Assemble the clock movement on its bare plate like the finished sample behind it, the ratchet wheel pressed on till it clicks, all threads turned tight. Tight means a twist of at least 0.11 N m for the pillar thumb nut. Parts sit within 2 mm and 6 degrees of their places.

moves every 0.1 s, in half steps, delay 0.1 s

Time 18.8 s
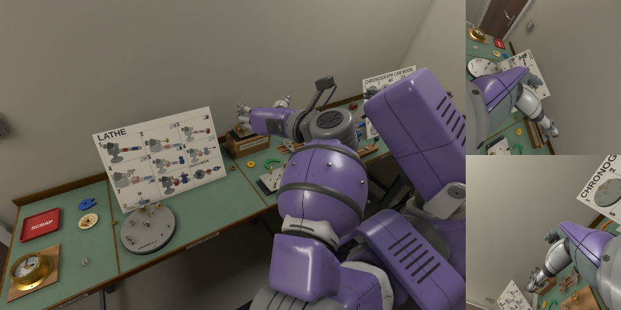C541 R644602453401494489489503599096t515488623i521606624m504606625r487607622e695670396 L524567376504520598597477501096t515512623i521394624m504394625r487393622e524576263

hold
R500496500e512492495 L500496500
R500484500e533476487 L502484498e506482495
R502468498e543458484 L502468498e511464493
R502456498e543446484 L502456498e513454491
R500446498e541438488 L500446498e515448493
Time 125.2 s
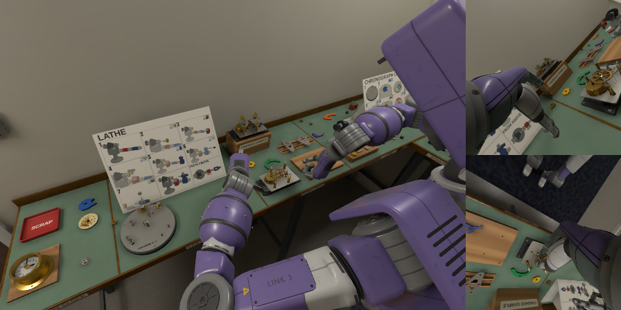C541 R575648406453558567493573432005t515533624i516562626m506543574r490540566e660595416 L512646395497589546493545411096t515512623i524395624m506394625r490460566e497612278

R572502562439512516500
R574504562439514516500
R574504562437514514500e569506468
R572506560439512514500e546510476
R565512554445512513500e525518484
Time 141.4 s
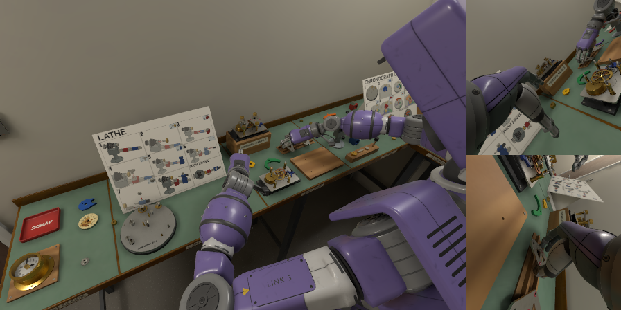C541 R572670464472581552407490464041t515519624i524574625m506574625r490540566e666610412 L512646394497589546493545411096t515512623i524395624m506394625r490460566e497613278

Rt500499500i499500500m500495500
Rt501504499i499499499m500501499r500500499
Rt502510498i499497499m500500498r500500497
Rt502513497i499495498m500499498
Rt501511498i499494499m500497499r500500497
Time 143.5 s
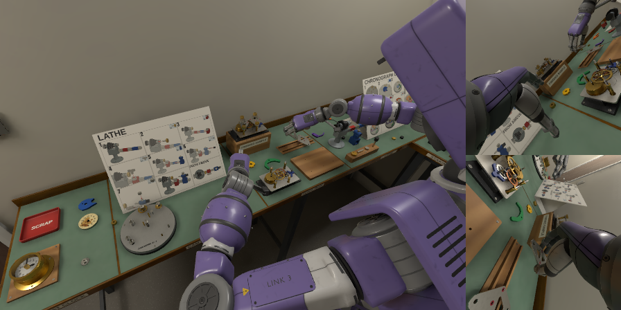C541 R572651464472581552407490464035t515521624i524573626m506570626r490542556e670599414 L512646394497589546493545411096t515512623i524395624m506394625r490460566e497613278

R500500500
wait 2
R487500473500504500500
R477500446500510500500
R467498427500512500500
R467500421498512500500
R462500411498514500500
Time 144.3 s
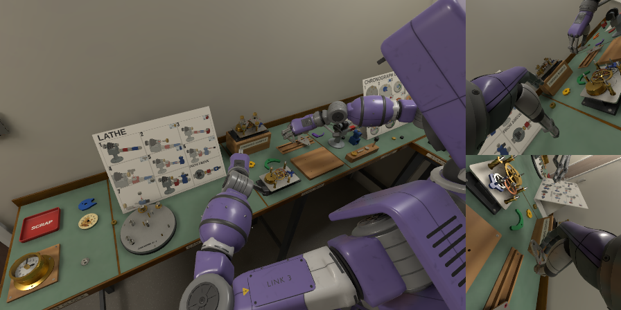C541 R568651454475581553405491469035t515521624i524572626m506569626r490542556e670595415 L512646394497589546493545411096t515512623i524395624m506394625r490460566e497613278

R457500408500516500500
R455498402500518502500
R452498396500518502500
R455496400500518502500
R452498396500518502500
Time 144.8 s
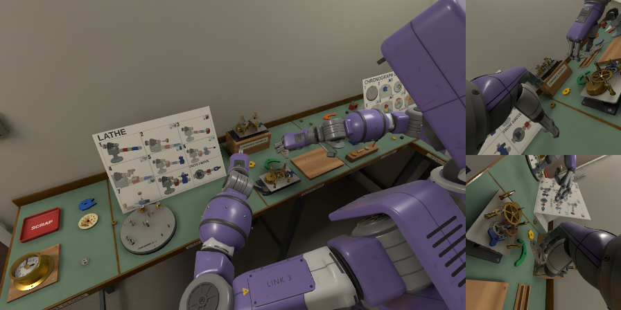C541 R557651429482581556402490484035t515521624i524572626m506569626r490542556e663605414 L512646394497589546493545411096t515512623i524395624m506394625r490460566e497613278

R457500406500516500500e421530489
R464500417500514500500e424522487
R474510440500510500500
R487528469
R497528492
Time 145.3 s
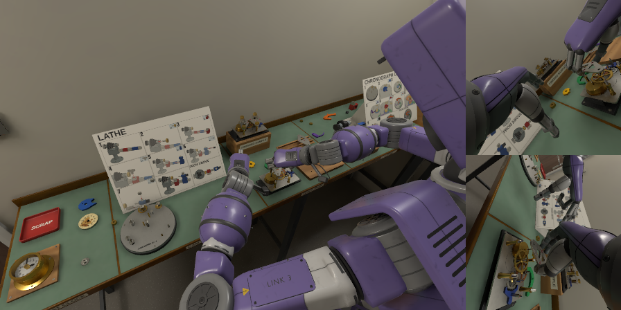C541 R547651405489581558401489497035t515521624i524572626m506569626r490542556e644614411 L512646394497589546493545411096t515512623i524395624m506394625r490460566e497612278

R500514498500500500500
hold
hold
hold
hold
R500502500500502500500
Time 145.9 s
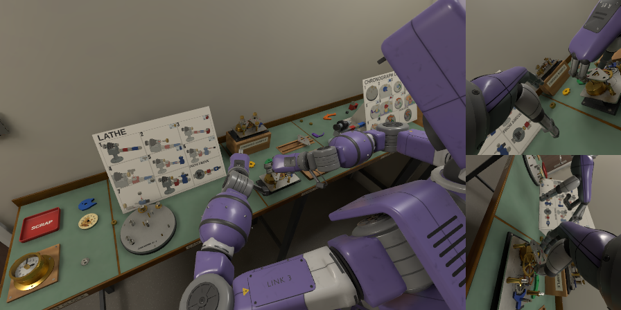C541 R546655404490581558401489498035t515521624i524572626m506569626r490542556e643617410 L512646394497589546493545411096t515512623i524395624m506394625r490460566e498612278

R498506500502504500500
R498510500502504500500
R500510500
R500510500
R500510502
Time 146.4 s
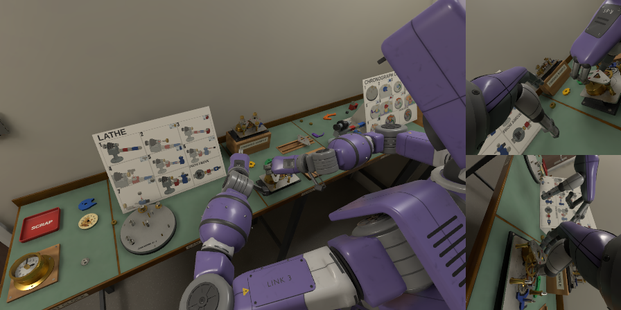C541 R546657404491581559401489500035t515521624i524572626m506569626r490542556e642618409 L512646394497589546493545411096t515512623i524395624m506394625r490460566e498612278

R500510500
R500510500
R500506500
hold
R500502500
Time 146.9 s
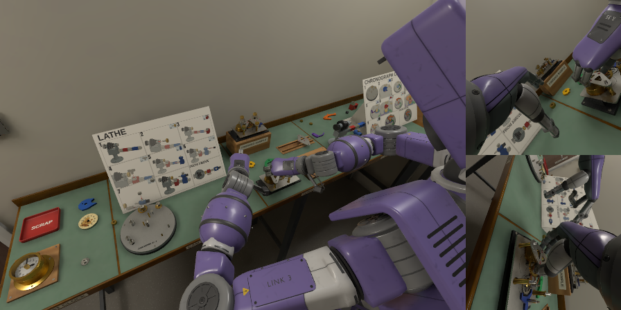C541 R546659405491580559401489500035t515521624i524572626m506569626r490542556e643619409 L512646394497589546493545411096t515512623i524395624m506394625r490460566e498612278

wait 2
Rt500506499i500496499m500498499
Rt501500500i500499500m500499500
Rt500499500i500501500m500501500
Rt500498500i500502500m500502500
Rt500498500i500502500m500503500
Rt500497500i500503500m500504500
Rt500496500i500504500m500509500r500499504
Rt500497500m500507500r500499505
Rm500504500r500499506
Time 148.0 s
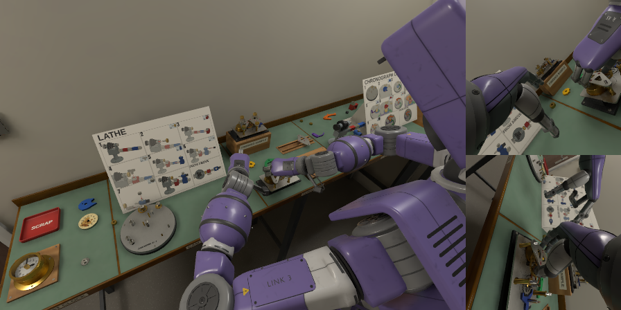C541 R546659405491581559401489500044t515517624i524576626m506574625r490542557e643620408 L512646394497589546493545411096t515512623i524395624m506394625r490460566e498612278

Rr500499506
Rt501499500
hold
Rr500500502
Rr500500501
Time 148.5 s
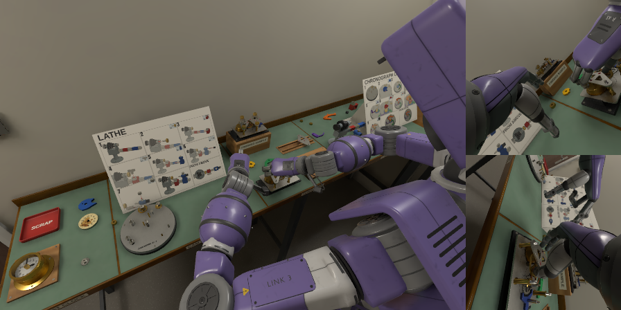C541 R546659405491580559401489500048t515516624i524578626m506579625r490540565e643619408 L512646394497589546493545411096t515512623i524395624m506394625r490460566e498612278

hold
R500490500t501494500i500504500m500504500
R500470500t501493500
R512462517500498500500t500495500
R530468547498496498500t499499500e546462522
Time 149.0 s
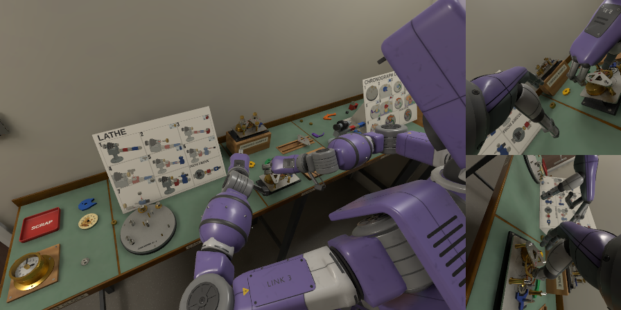C541 R546655405491580559401489500056t516511624i524582626m506582625r490540566e642618409 L512646394497589546493545411096t515512623i524395624m506394625r490460566e498612278

R547480574496492498500t499501500e574458523
R558490589496488498500e590462516
R561498593496488498500e589462510
R561500593496488498500e581458505
R561500595496488498500e572458499
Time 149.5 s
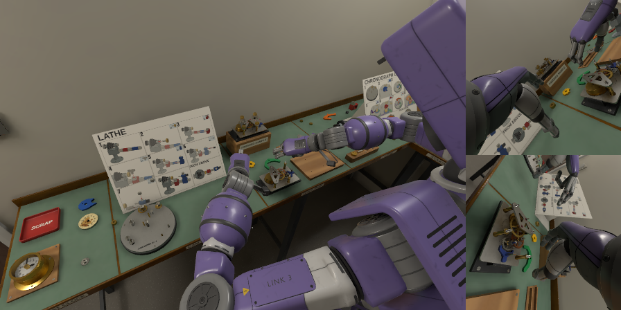C541 R560652426487582555401491491057t515511624i524582626m506582625r490540566e661608414 L512646394497589546493545411096t515512623i524395624m506394625r490460566e497613278

R561500593496488498500e558456497
R563502595496488496500
R561500595496488496500
R559498591496488498500
R561498595496488498500
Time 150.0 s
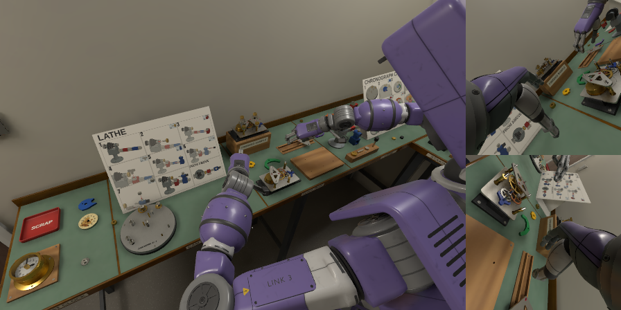C541 R576652451483585550402493480056t515511624i524582626m506582625r490540566e676596413 L512646394497589546493545411096t515512623i524395624m506394625r490460566e498612278

R561500593496488498500
R556502587498488498500
R547518572498490498500
R528542544498492498500
R514554521
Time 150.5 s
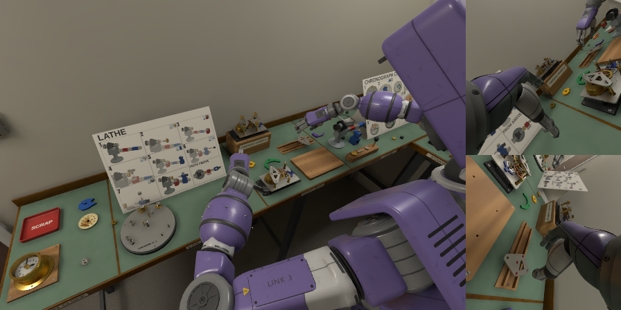C541 R590654473480587546405493471056t515511624i524582626m506582625r490540566e677598413 L512646394497589546493545411096t515512623i524395624m506394625r490460566e498612278

R505554508
R502538502
R500518500
hold
hold
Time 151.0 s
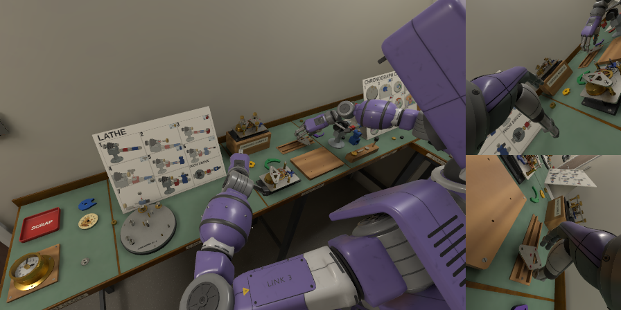C541 R592664475480587546405493470056t515511624i524582626m506582625r490540566e673605412 L512646394497589546493545411096t515512623i524395624m506394625r490460566e498612278

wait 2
R498512500t500495500i500505500m500505500
R496524500
R498528500
R500522500
R500512500
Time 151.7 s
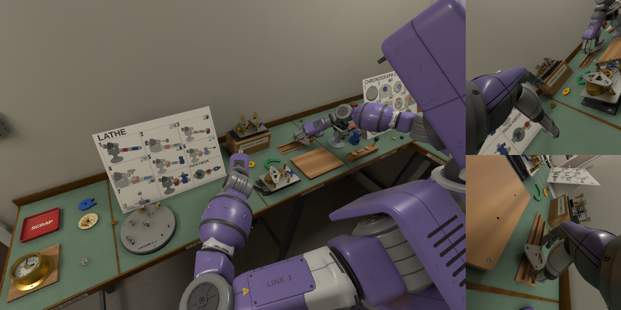C541 R591669475480587546405493470066t515507624i524587626m506587625r490540566e672608412 L512646394497589546493545411096t515512623i524395624m506394625r490460566e498612278

hold
hold
R500502500500498500500
R502500500500496500500i500501500
R500502500
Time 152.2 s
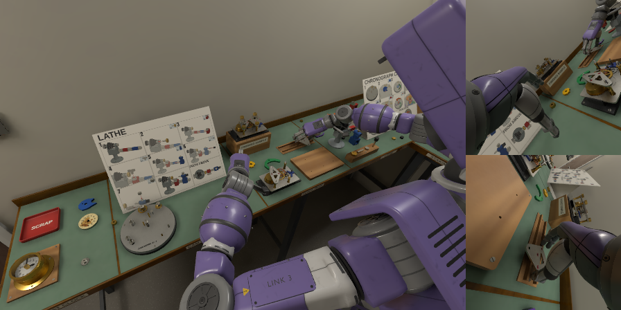C541 R591669475478586545405493469066t515506624i524587626m506587625r490540566e672609412 L512646394497589546493545411096t515512623i524395624m506394625r490460566e498612278

R500504500500498498500
hold
hold
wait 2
Rt500504500i500498500m500497500
Rt500509500i500492500m500492500
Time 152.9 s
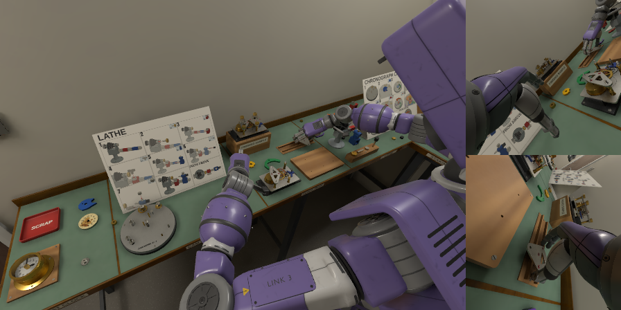C541 R591670475479587545406493468067t515506624i523588626m506587625r490540566e671609412 L512646394497589546493545411096t515512623i524395624m506394625r490460566e498612278

Rt500513500i500489500m500488500
Rt500512500i500488500m500488500
Rt500498500i500501500m500488500
Rt501502500i500498500m500501500
Rt501508499i499496499m500502499r500500498
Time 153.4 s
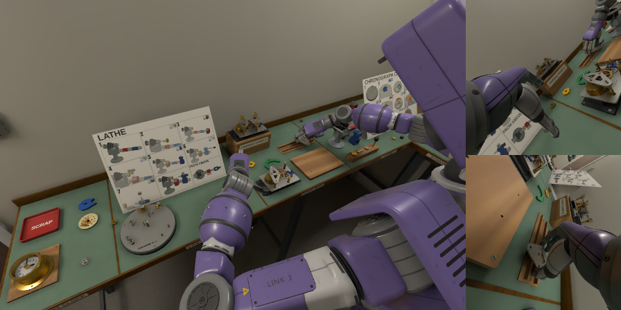C541 R591670475479587545406493468050t514512625i524581626m506574626r490540566e671609412 L512646394497589546493545411096t515512623i524395624m506394625r490460566e498612278

Rt501514499i499493499m500502499r500500497
Rt501512499m500499499
Rt501512499i499491499m500496499r500500497
Ri499490499r500500497
hold
Rr500500497
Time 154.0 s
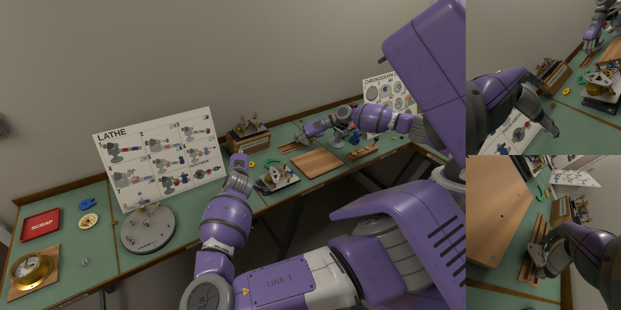C541 R591670475479587545406493468049t515514624i524582625m506575625r490540561e671609412 L512646394497589546493545411096t515512623i524395624m506394625r490460566e498612278

R500498500
R500490500r500501497
R500478500e508482503
R500464500e511474505
R500454500r500501499e512472505
R500442500e512470503
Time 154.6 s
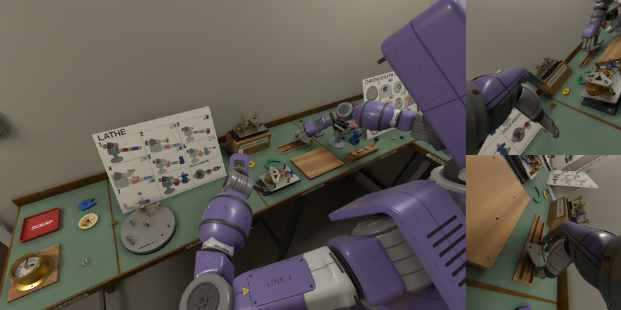C541 R591666475479587545405493468049t515514624i524582625m506575625r490541557e673606412 L512646394497589546493545411096t515512623i524395624m506394625r490460566e497613278

R500438500e512470503
R498444498r499501499e510472503
R500462498e506480501
R500478502
R500494500
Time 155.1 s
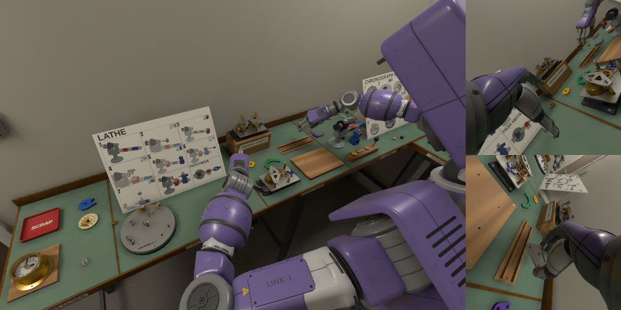C541 R591652475479587545405494468049t515514624i524582625m506575625r490543556e676599413 L512646394497589546493545411096t515512623i524395624m506394625r490460566e497612278

hold
R500498500
hold
hold
hold
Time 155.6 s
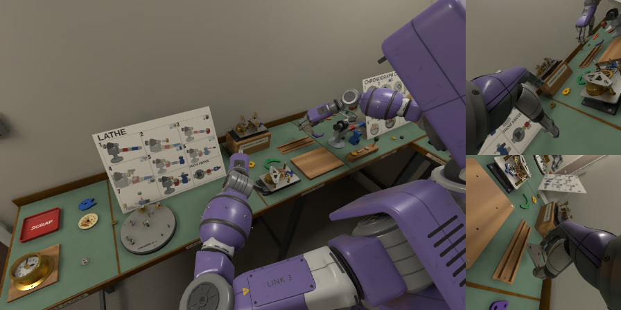C541 R591651475479587545406493468049t515514624i524582625m506575625r489543556e676598413 L512646394497589546493545411096t515512623i524395624m506394625r490460566e498612278

R488500477500504500500
R473500450500508500500
R463498429500512500500
R456498416500514500500
R451498408498514502500e500466504
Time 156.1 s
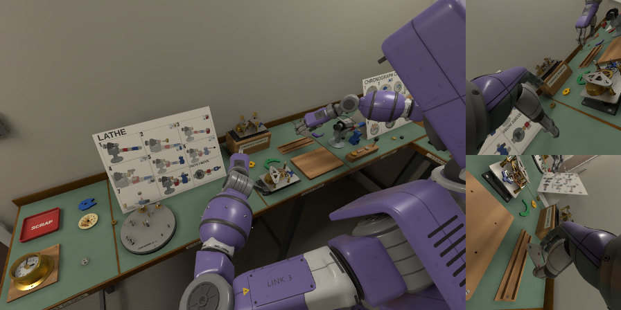C541 R586651463482587547404494474049t515514624i524582625m506575625r489543556e678596413 L512646394497589546493545411096t515512623i524395624m506394625r490460566e498612278

R451500406496514500500e492480505
R451500404498516500500
R451498408498516500500
R449498406498516500500
R452498410500518502500
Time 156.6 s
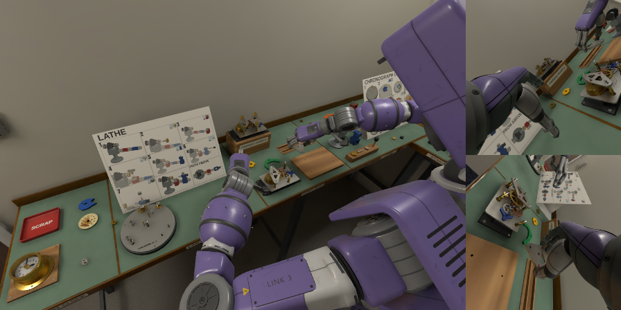C541 R573651438488587547401493488049t515514624i524582625m506575625r489543556e676594414 L512646394497589546493545411096t515512623i524395624m506394625r490460566e497612278

R451498408500518502500
R452498410498516500500e432524506
R457500422498512500500e432518504
R466506439500510500500e442518501
R483518463500506500500
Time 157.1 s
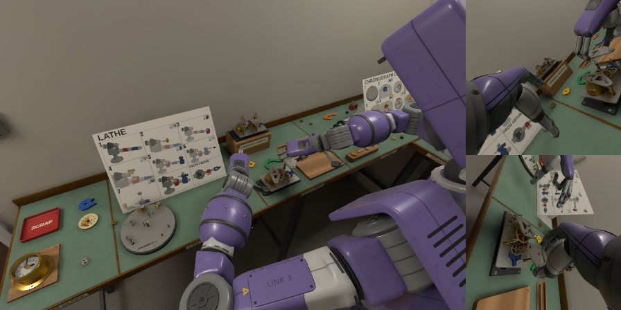C541 R561651415495588548400493502049t515514624i524582625m506575625r489543556e660601415 L512647394497589546493545411096t515512623i524395624m506394625r490460566e498612278

R495526486t500512498m500497500
R500522498
R500508500
hold
hold
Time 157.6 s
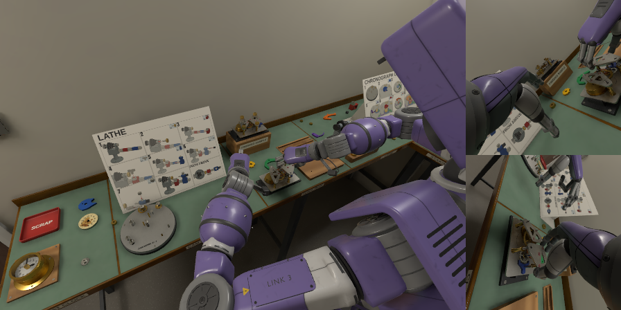C541 R559655412495588548400493504049t514514624i524582625m506575625r489543556e656605415 L512646395497589546493545411096t515512623i524395624m506394625r490460566e497613278

hold
hold
R500504500504502500500
R500508498506502501500
R500510496504500502500
R500510498
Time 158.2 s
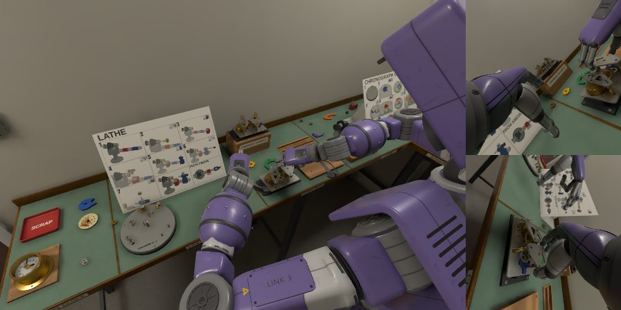C541 R559656412495586550400492504049t514514624i524582625m506575625r489543556e655606414 L512646394497589546493545411096t515512623i524395624m506394625r490460566e497613278

R500512500
R500512500
R500508500t502512499
R500508500
hold
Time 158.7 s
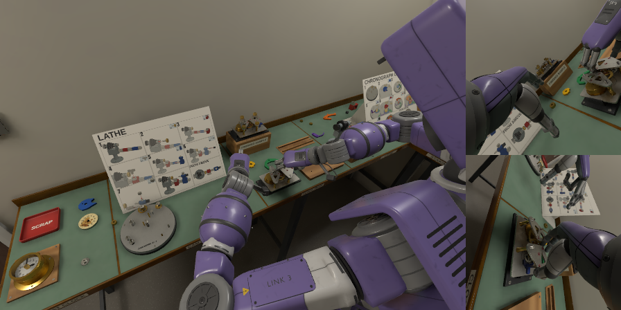C541 R559659412495586551400492504049t514514624i524581625m506575625r489543556e655608414 L512646394497589546493545411096t515512623i524395624m506394625r490460566e497613278

hold
R500500500
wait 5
Rt502509499i499494500m500498499
Rt501503500i500498500m500499500
Rt500499500i500501500m500501500
Rt500499500i500501500m500502500
Rt500498500i500502500m500503500
Rt500498500i500503500m500503500
Rt500495500i500507500m500507500r500499502
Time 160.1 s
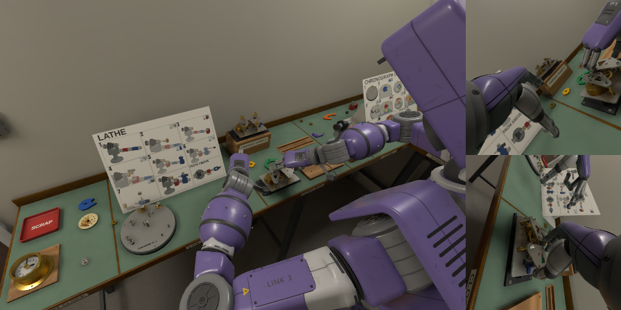C541 R559659412495586551400492504052t514512624i523582625m506576625r489543556e656609414 L512646394497589546493545411096t515512623i524395624m506394625r490460566e497613278

Rt500495500i501510500m500509500r500499505
Ri501511500m500508500
Ri501511499r501499506
Rt501500500i502511499r501499505
Ri502511499r501499504
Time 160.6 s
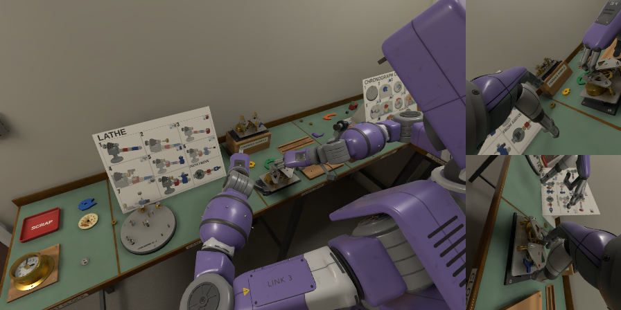C541 R560659412495586551400492504064t514507624i523585626m506586625r490542561e656608414 L512646394497589546493545411096t515512623i524395624m506394625r490460566e497613278

Ri502512499r500499503
hold
Ri502513498
R494498499t500502500i502504499m500498500 L500500496
R496484498t500504500i501502500 L506500481
R502468498500502502500t500509500i500498500m500496499r500501498 L513500463
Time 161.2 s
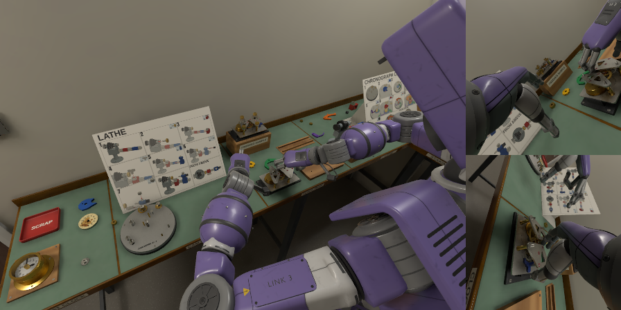C541 R560659412495586551400492504063t515508624i523586625m506586625r490540566e656608414 L513646394497589546493545411096t515512623i524395624m506394625r490460566e497612277

R522460504495516507500t500513499i500495500m500494499r500500497 L518500452
R549462514489532513500t500498500i500497500m501500500r500500501 L520498450
R570470522486546517500m500502501r500500502 L522498452
R579478525484552520500r500500502e561504490 L520500454
R581480525482556522500e563500488 L518500452
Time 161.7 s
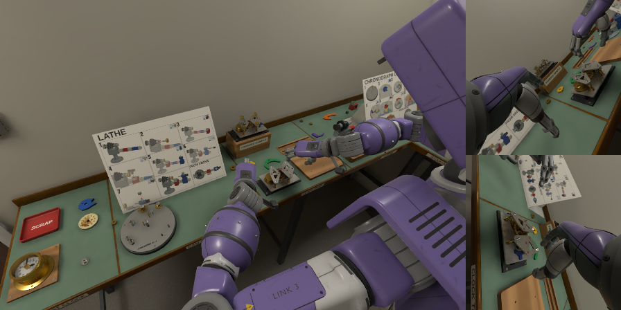C541 R571650415498590544406483530058t515511624i524584626m507584625r490540566e664607413 L518646381497589546493546411096t515512623i524395624m506394625r490460566e498604267

R583478525482556522500 L518500452
R583480525482556522500 L518500456
R583482525484556522500 L517500462
R583482525484556520500 L510500477
R581482525482552520500e556482479 L503498492500502500500
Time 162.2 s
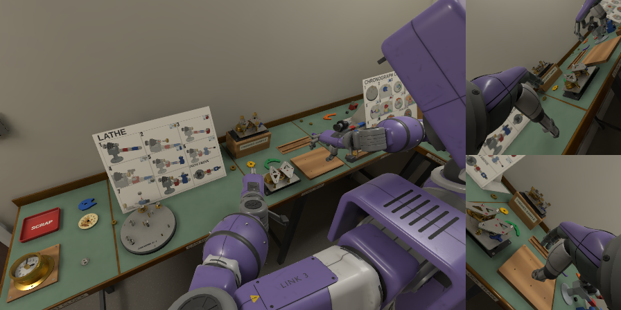C541 R594644421498596529439476576060t515509624i524584626m506584626r490540566e682608409 L522646370497589546492545411096t515512623i524395624m506394625r490460566e498585262

R570484522486546517500e551478481
R556486517489538513500
R531494509493522507500
R510498503
hold
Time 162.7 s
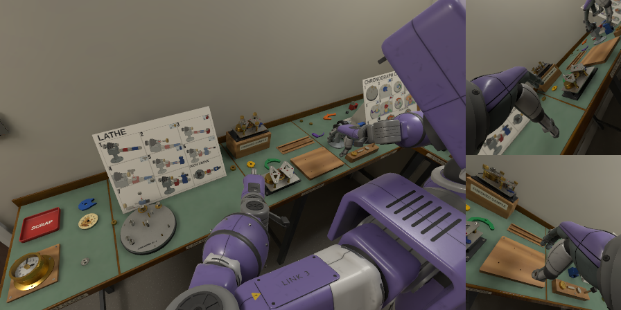C541 R608641425493598520470479593060t515509624i524584626m506584626r490540566e693604404 L522646369497589546492545411096t515512623i524395624m506394625r490460566e498582262

hold
B504500500
B516498500
B532497500
B545496500
B550495500
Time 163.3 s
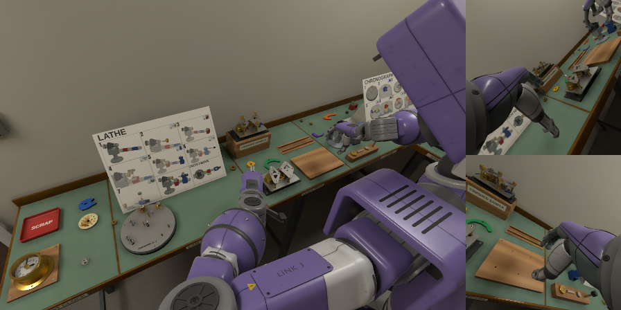C541 R606640430494598520470479593060t515509624i524584626m506584626r490540566e691604410 L520645375497589546491546411096t515512623i524395624m506394625r490460566e495583268

B545496500
B533497500
B516499500
hold
hold
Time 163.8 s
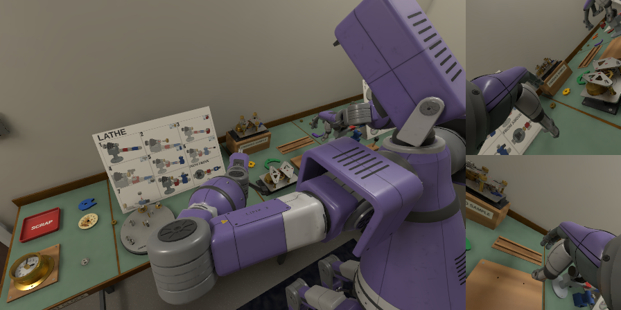C541 R597642451494598519470480593060t515509624i524584626m506584626r490540566e683604429 L512646395498589545492545411096t515512623i524395624m506394625r490460566e487582287

hold
hold
hold
hold
hold
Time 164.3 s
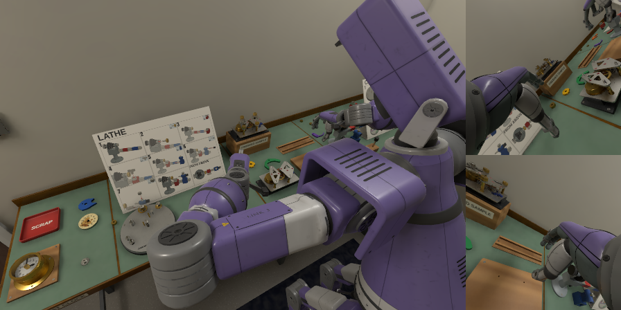C541 R597641449494598520470479593060t515509624i524584626m506584626r490540566e683604428 L512646394497589546492545411096t515512623i524395624m506394625r490460566e488582286

R506502526498510500500t500506500i500496500m500495500
R513506555494522503500t500511500i500491500m500490500
R517508577492532503500t500513500i500488500m500488500
R522510590490540503500t500511500i500488500m500488500
R523510598490544503500t500502499i500498499m500498499
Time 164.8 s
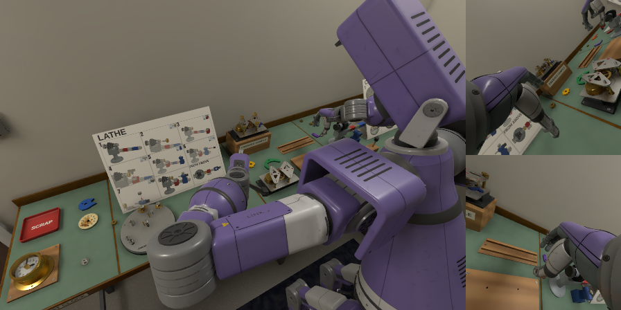C541 R600642459495598517484483597043t515518624i524576626m506576626r490540566e682604429 L512646394497589546492545411096t515512623i524395624m506394625r490460566e487582287

R523510602490544503500t500506499i500497499m500496499r500500498
R523510602490542503500t500502500i500497500m500498500r500500499e465498517
R525512602490542503500r500500501e460496520
R525516594492540503500t500499500i500501500m500499500r500500501
R526522582492534501500t500506499i500498499m500496499r500500499
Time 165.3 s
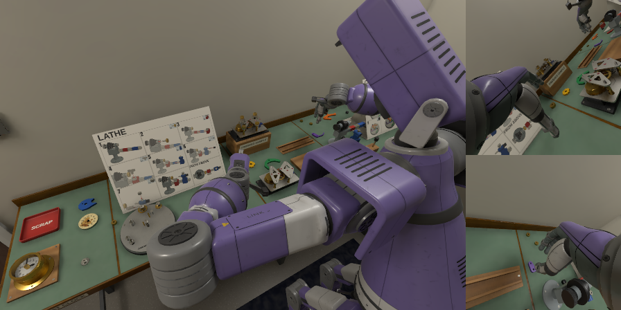C541 R606645486498600508524493597029t515525624i524568625m506569625r490540565e673604433 L512646394497589546492545411096t515512623i524395624m506394625r490460566e487582287

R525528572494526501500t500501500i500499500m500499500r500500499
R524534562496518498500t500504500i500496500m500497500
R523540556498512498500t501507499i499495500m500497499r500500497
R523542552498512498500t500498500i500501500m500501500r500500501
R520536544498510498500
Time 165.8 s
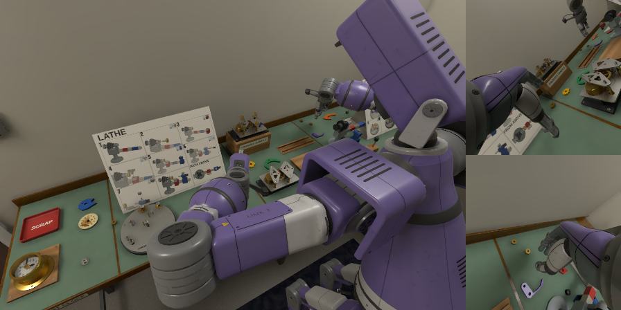C541 R613653505498600501545500589021t515529624i523565625m506565625r490540565e663606436 L512646394497589546492545411096t515512623i524395624m506394625r490460566e487582287

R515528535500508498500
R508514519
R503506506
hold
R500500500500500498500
